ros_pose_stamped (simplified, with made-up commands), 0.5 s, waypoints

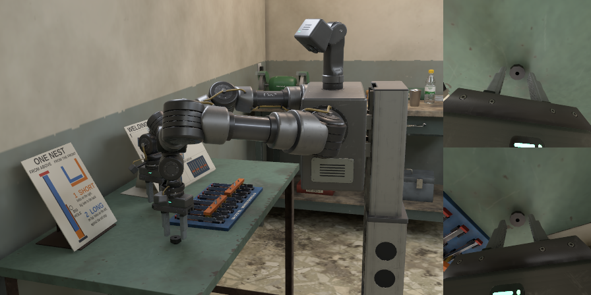R 644 -13 32, 0 0 -100, 91 -41 0, 46. L 494 253 32, 0 0 -100, 97 -24 0, 46. Base. Camera 31 1637 655, 21 -95 -24, -98 -21 -3
right_pose: {position: {x: 0.6442, y: -0.0126, z: 0.0324}, orientation: {x: -0.839, y: -0.544, z: 0.000, w: 0.002}}
right_gripper: {position: 0.0459}
left_pose: {position: {x: 0.4940, y: 0.2535, z: 0.0319}, orientation: {x: 0.786, y: 0.618, z: -0.001, w: 0.001}}
left_gripper: {position: 0.0459}
base: {forward: 0.0000, left: 0.0000, turn_left: 0.000}

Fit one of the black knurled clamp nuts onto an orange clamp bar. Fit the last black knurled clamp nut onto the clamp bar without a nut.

right_pose: {position: {x: 0.6447, y: -0.0123, z: 0.0175}, orientation: {x: -0.839, y: -0.544, z: 0.000, w: 0.002}}
left_pose: {position: {x: 0.4940, y: 0.2530, z: 0.0171}, orientation: {x: 0.786, y: 0.618, z: -0.001, w: 0.001}}
